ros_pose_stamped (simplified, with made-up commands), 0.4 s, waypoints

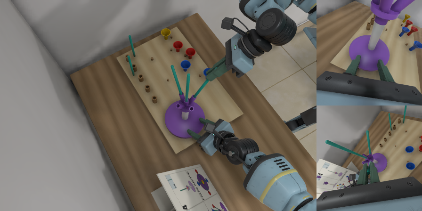R 505 -224 269, 67 -5 -74, -42 -85 -33, 7. L 560 -156 49, 33 -71 -62, -91 -41 0, 50. Base. Camera 738 106 973, -8 -38 -92, -94 33 -6
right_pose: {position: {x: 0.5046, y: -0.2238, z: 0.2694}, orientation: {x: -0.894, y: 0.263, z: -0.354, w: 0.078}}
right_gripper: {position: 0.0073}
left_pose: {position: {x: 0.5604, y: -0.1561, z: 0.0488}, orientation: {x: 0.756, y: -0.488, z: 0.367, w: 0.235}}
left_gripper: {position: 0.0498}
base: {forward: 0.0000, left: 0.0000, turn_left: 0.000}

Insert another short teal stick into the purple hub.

right_pose: {position: {x: 0.5203, y: -0.2213, z: 0.2445}, orientation: {x: -0.894, y: 0.263, z: -0.353, w: 0.079}}
right_gripper: {position: 0.0003}
left_pose: {position: {x: 0.5600, y: -0.1559, z: 0.0331}, orientation: {x: 0.762, y: -0.490, z: 0.356, w: 0.228}}
